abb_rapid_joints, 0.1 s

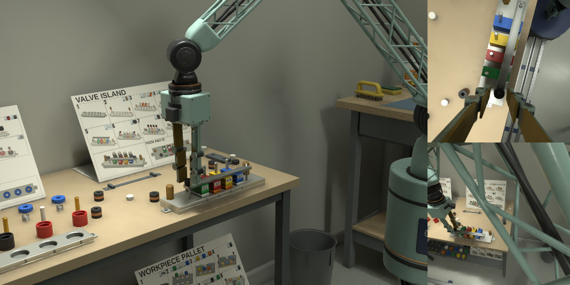R joints 65 35 96 0 49 145, 364 -718 96, 0 1 -100, 50 86 0, 42. Torso joints 21. Base. Camera 1758 -305 621, -93 -23 -28, -23 97 -2
MoveAbsJ [65.0,35.4,96.3,-0.2,48.7,145.4], vmax, fine, tool0;
g_MoveTo 42.4;
Set_torso [21.1];
Set_base [0.0,0.0,0.0];

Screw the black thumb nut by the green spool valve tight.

MoveAbsJ [65.0,35.3,96.5,-0.3,48.4,145.3], vmax, fine, tool0;
g_MoveTo 46.5;
